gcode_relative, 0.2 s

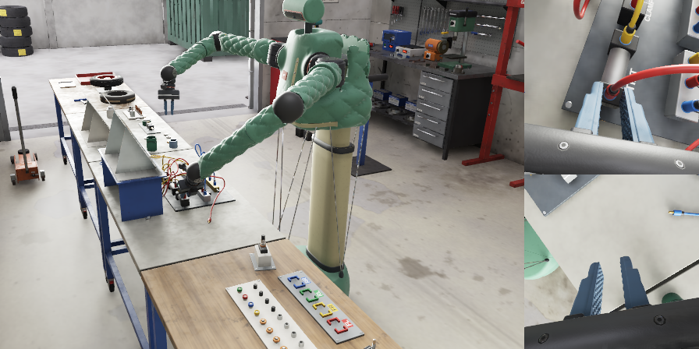R 655 -413 1096, 12 31 -94, 93 -36 0, 21. L 766 184 884, 5 -65 -76, -100 -10 1, 21. Base. Camera 1396 2229 1866, -41 -83 -38, -90 43 2

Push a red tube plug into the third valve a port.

T1 G91 G1 X0.7 Y0.1 Z-0.4
T2 G91 G1 X0.4 Y3.9 Z5.4 A0.0 B0.0 C0.0 S21.3
